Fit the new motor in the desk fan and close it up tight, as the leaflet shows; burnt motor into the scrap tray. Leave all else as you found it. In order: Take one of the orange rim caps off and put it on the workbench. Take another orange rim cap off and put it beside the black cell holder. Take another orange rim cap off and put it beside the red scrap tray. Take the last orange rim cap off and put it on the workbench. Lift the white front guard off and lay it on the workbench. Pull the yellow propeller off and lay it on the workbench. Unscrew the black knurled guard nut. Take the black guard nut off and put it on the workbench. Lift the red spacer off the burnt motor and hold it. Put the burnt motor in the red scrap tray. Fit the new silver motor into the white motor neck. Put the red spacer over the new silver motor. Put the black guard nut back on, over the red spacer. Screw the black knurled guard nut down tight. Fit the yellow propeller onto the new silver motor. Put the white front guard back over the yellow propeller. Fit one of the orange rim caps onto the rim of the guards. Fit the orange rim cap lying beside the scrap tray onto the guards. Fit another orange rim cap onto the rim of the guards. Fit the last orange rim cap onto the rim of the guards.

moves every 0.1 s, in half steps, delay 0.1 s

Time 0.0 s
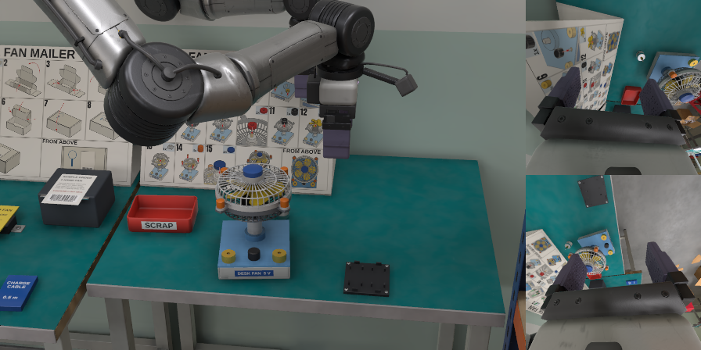C529 R526640524500600500485500401094e465595470 L520657618500600500485500401094e447617656

hold
R500494500 L500494500
R500480500e500482500 L500480500e500482500
R500464500e500464500 L500464500e500464500
R502456499e500452500 L502456499e500452500
R500460500e498456501 L500462500e500456500
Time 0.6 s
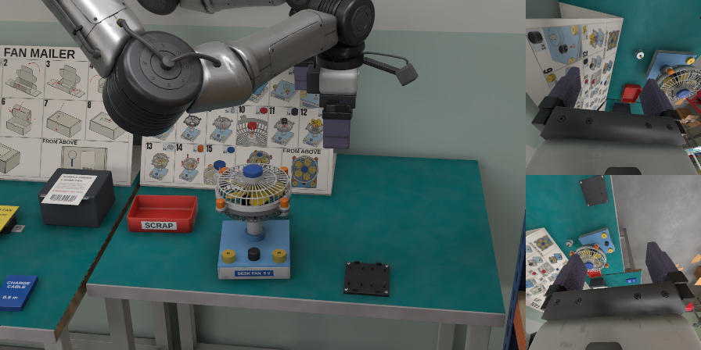C529 R526635524500600500485500401094e465591470 L520652618500600500485500401094e447613656

R500472500e498470501 L500472500e500468500
hold
hold
hold
hold
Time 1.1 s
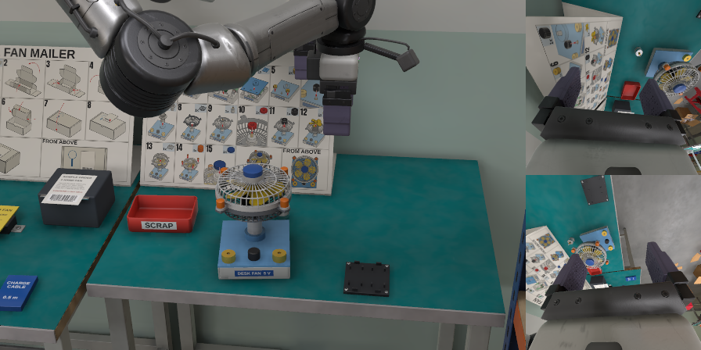C529 R526630524500600500485500401094e465585470 L520647618500600500485500401094e447607656

hold
R480510480516502502500 L484506479499502498497
R459522461535506506494 L468516457498502494492
R424528441553512516500 L448524431495504493500
R405524443563520525490 L441526425497506493487
R389510450570528535500 L435524421498508490500
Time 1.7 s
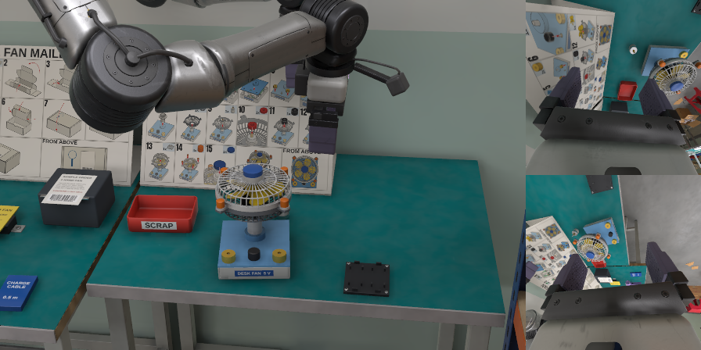C529 R519634518495598521481520404094e454587461 L514650611503600498483499401088e443609653

R387498460571536543486e377512447 L429524422498510490494
R394482472568542551500e384510463 L425520428499510492500
R409474481563548555497 L423516433500512491494
R427468484558552558500 L419514435502514490500
R439470485551554563496 L414512437504516489493
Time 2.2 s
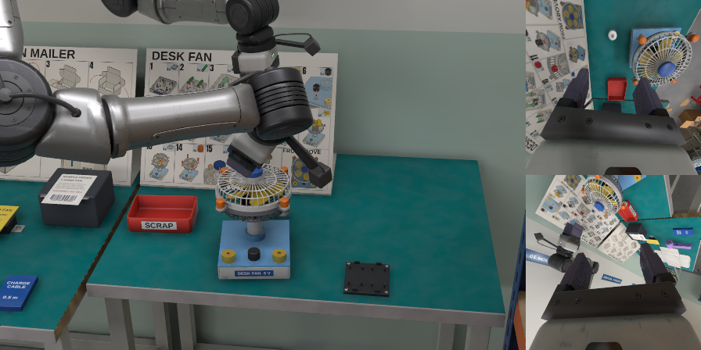C529 R492632508482563576439553441077e424590448 L496655592511599497475500403069e430612647

R453476488544556566500 L411508445507518491500
R465482489539556570496 L408502449507522491494
R476492489531556572500 L407500456507524491500
R483500492526556574497 L404498461507524491492
R487512495522554576500 L401494467507526491500
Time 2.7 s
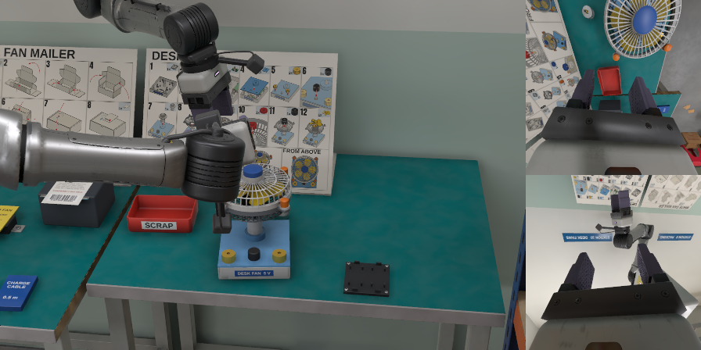C529 R481626504502524597401516498069e404589446 L473657578519598499459507409055e416612644

R488520498521554578496 L398492472508528492493
R491526500516554578500 L399490479509530492500
R490532502514554577496 L398488481509532492493
R489536505516556576500 L395484485509534492500e467488519
R486538508517558575495 L396484491508536494492
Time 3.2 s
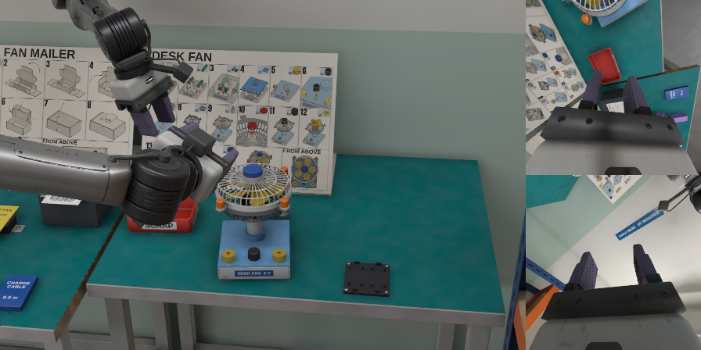C529 R478631504535521591424449540058e391586445 L448655571527596500438518423033e404609646

R481536511517560573500 L396482497508536494500
R474536511518562571495 L398480501508536494493
R466536513519564568500 L395480504507538495500
R458534514518568566495 L397480510507540495493e477480532
R449536509515568565500 L398478516504542494500e483480536
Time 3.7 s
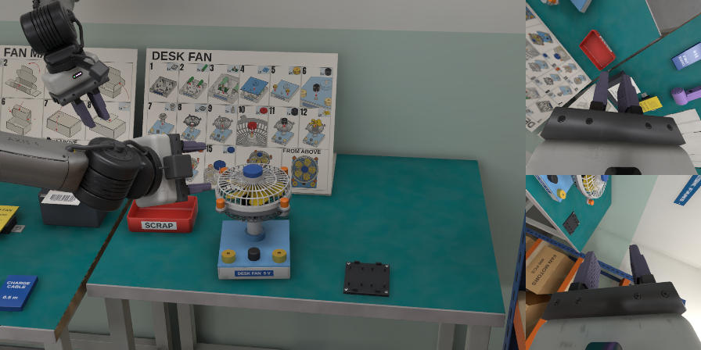C529 R473641507560539570498414550048e384580441 L421650570533594497419527448018e395605652

R442542501512568567494 L400478520504542494496e484478539
R437552497502566571500e542486477 L401478528502542495500
R434558494493560575496 L409478531500540496495
R436560497485552576500 L425480533498534496500
R442554501479546577496 L445484528497526499500
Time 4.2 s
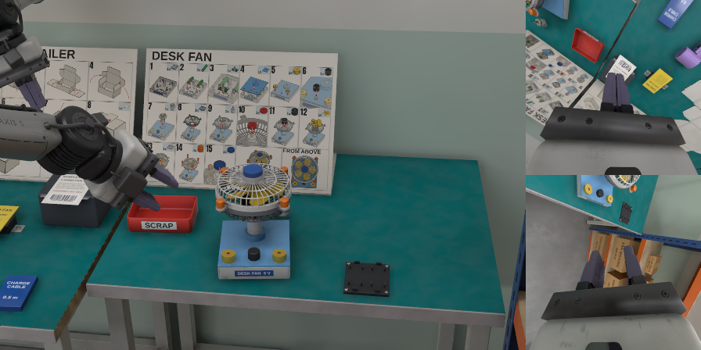C529 R458653507558573536571433524033e392574434 L395644576535593487407532482000e391599662

R452538510475538574500 L472492516500514500500
R463520514473530568500 L490498507500506500500
R474502516476520556500 L499500498
R487494515481514541500
R497494508488506523500
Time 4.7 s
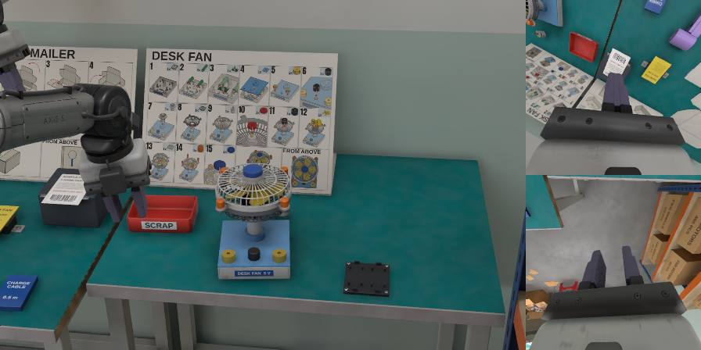C529 R445661509510599506599490503029e403584441 L388642580534592482406533493000e391596667

R502498504495502509500
R502500499
hold
hold
hold
R502500499
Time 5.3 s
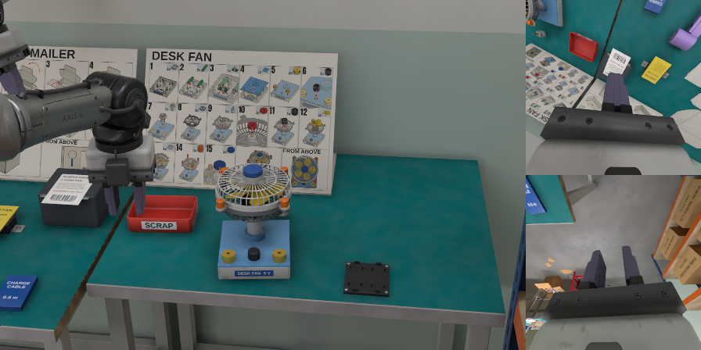C529 R445660510500600500600500500029e406587443 L388642579534592482406533493000e391596667

hold
R502500499
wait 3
B501500503
B503500511
B506500522
R503500501 B510500535
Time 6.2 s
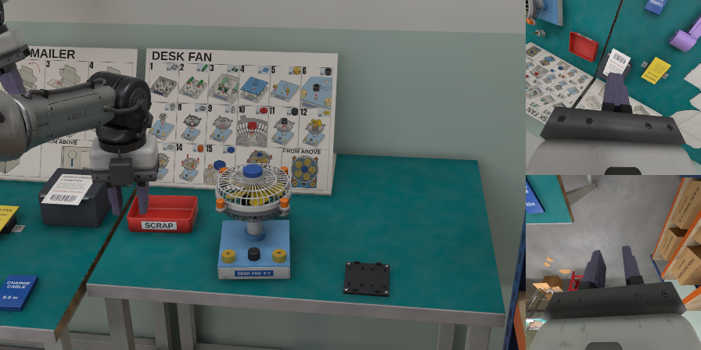C529 R446660511500600500600500502029e407587443 L388642579534592483406533491000e390596667

B514499546
B518499557
B520498565
B522497572
R500500498 B523495578
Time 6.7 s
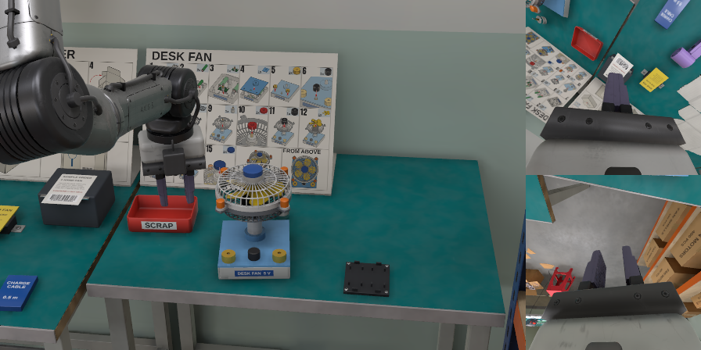C529 R465660518500600500598500521029e436587444 L395642574537592490409533474000e381596661

B524494581
B525493583
B524491582
B523490580
B521490576
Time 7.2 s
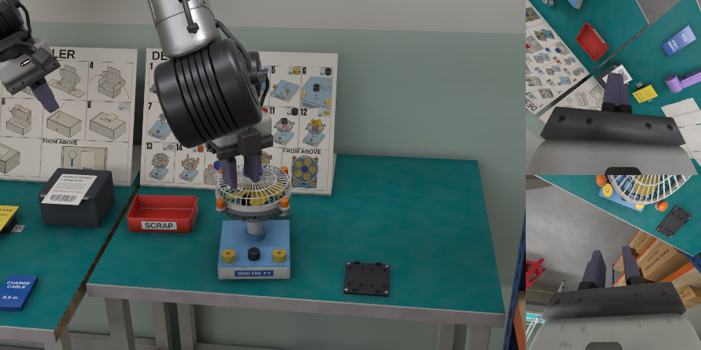C529 R490660532500600500588500548029e483587453 L407642565538592500421533449000e369596646

B518489569
B515489562
B512491552
B509493542
B506495530
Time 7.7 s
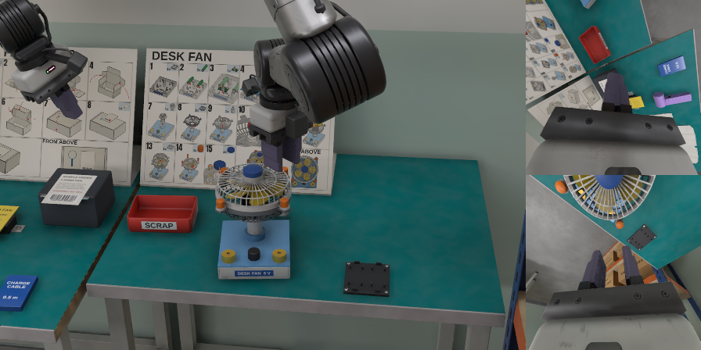C529 R506660544500600500575500566029e518587467 L417642559537592509434533433000e362596628

B504497518
hold
hold
hold
hold
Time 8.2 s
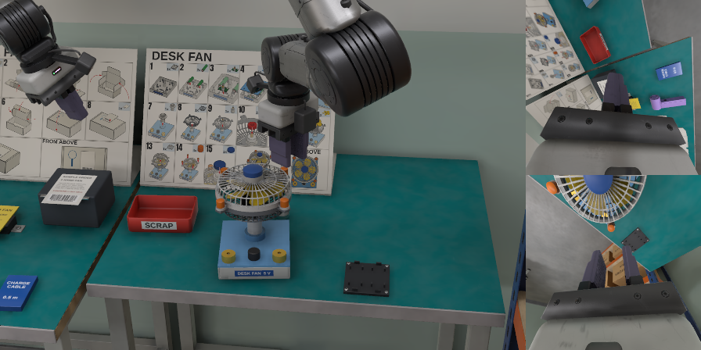C529 R508660547500600500572500570029e526587472 L419642557537592510437533430000e360596623

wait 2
E496500
E482502
E457504
E426507
E396510
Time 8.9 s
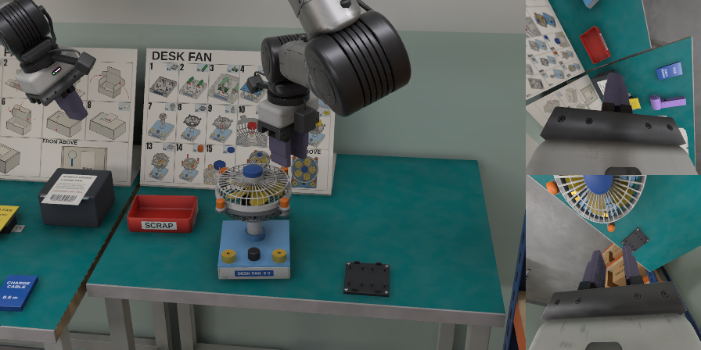C529 R508660547500600500572500570029e526587472 L419642557537592510437533430000e360596623

E369512
E348514
E334515
E327516
E329516
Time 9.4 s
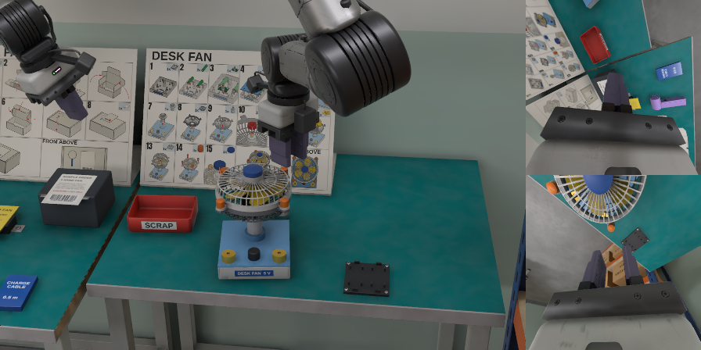C529 R508660547500600500572500570029e526587472 L419642557537592510437533430000e360596623

E339515
E356514
E379512
E408509
E441505
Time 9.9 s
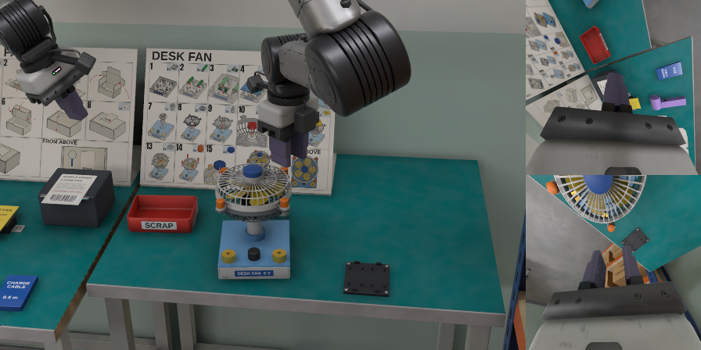C529 R508660547500600500572500570029e526587472 L419642557537592510437533430000e360596623

hold
hold
hold
hold
hold
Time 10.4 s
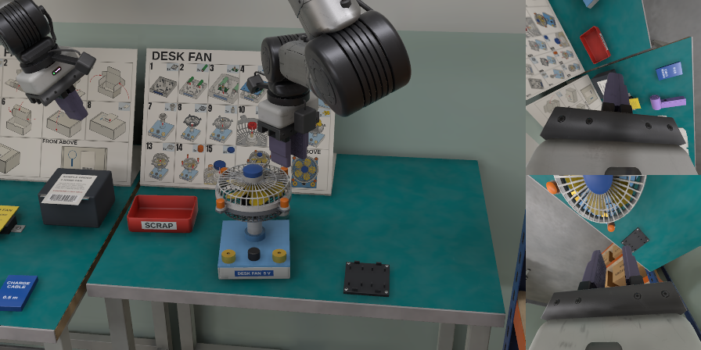C529 R508660547500600500572500570029e526587472 L419642557537592510437533430000e360596623

hold
R500528498
R501560496
R499584496500502500500
R499588496
R499578496
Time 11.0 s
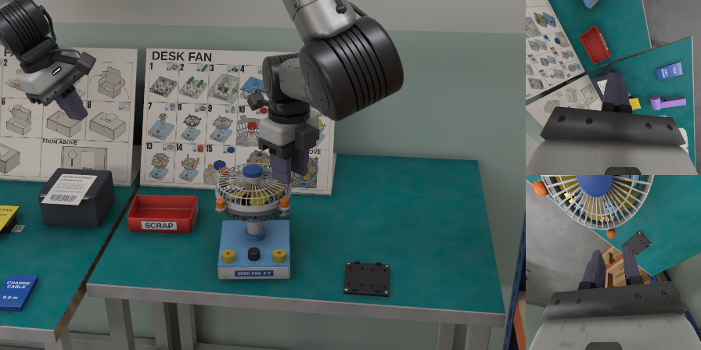C529 R508670547500600500572500569029e524590474 L419642557537592511437533430000e360596623

R499558496
R500530498
hold
hold
R502500500500500500471
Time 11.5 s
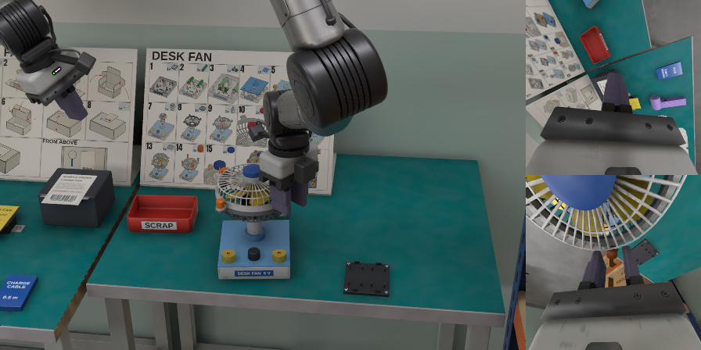C529 R508683546500600500572500569029e521594477 L419642557537592510437533430000e360596623

hold
R500500500
hold
hold
hold
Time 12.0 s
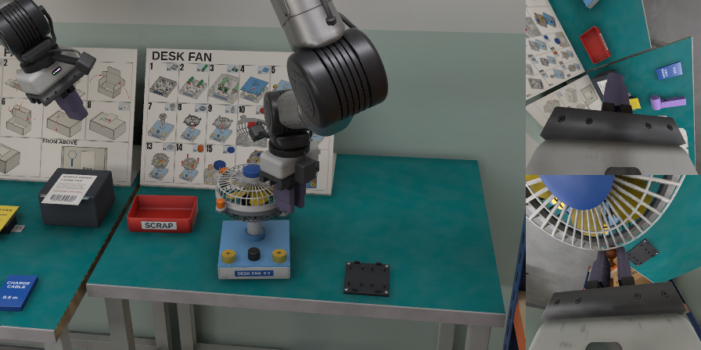C529 R508683546500600500572500569014e521594477 L419642557537592510437533430000e360596623

R500498500
R500492500
R500486500
R500480500
R500480500
R500486500
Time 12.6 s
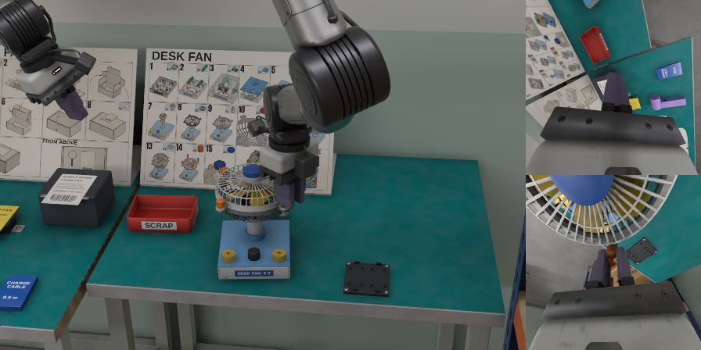C529 R508680546500600500572500569014e521593476 L419642557537592510437533430000e360596623

hold
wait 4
R498500500
hold
hold
hold
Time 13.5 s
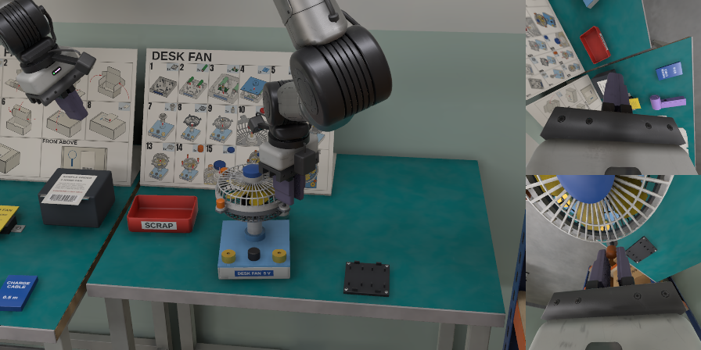C529 R508679546500600500572500569014e522593476 L419642557537592510437533430000e360596623

R506478501
R515460507
R540468516
R560492526
R579524536
